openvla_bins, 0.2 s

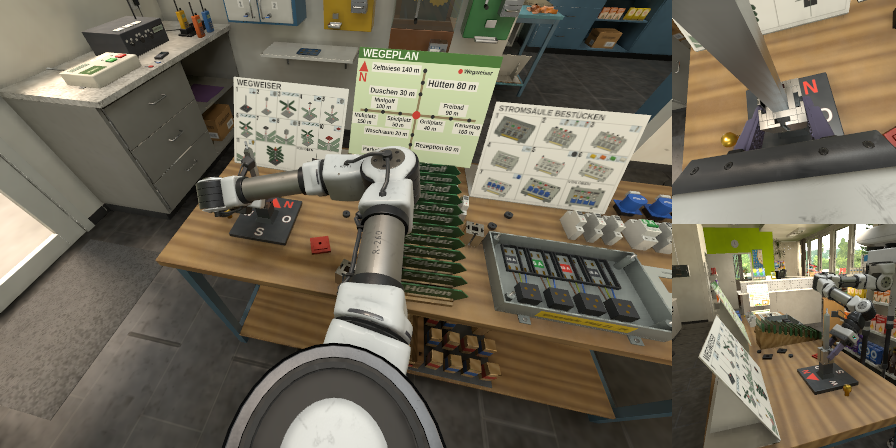R -220 -80 774, 15 -9 99, 98 16 -13, 48. Base. Camera 1463, 0 -65 -76

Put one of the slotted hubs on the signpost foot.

128 128 128 128 128 128 141 128 128 128
